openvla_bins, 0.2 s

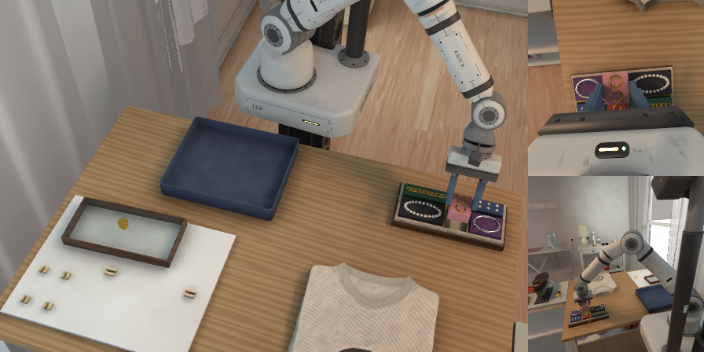R 451 58 1485, -12 88 45, -95 -23 19, 47. Base. Camera 1248, 0 -66 -75

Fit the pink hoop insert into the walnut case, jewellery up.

130 133 135 128 128 128 95 128 128 128
